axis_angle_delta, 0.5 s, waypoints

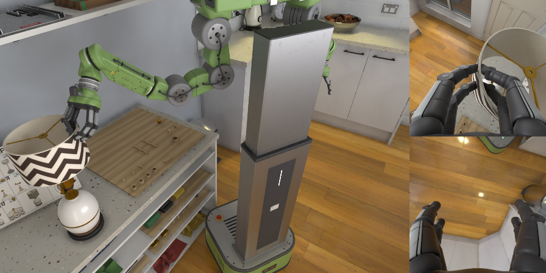R 231 -542 944, 0 0 -100, 71 71 0, 126, tips 18 -74 147, 18 74 147, -18 74 147, -18 -74 147. L -31 710 1218, -55 45 -70, 55 83 11, 0, tips 18 7 146, 18 -5 146, -18 -5 146, -18 6 147. Base. Camera -822 634 1734, 72 -32 -61, -42 -91 -3

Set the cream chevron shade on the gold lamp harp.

right position: 0.1 0.0 0.0; index: 0.0 0.0 0.0; middle: 0.0 0.0 0.0; ring: 0.0 0.0 0.0
left position: 0.2 0.0 -7.0; rotation: 0.94 -0.17 0.31 0.4; thumb: 0.1 -2.1 -1.2; index: 0.0 2.8 -1.7; middle: 0.0 3.0 -1.8; ring: 0.0 -3.2 -2.0
base: 0.0 0.0 0.0
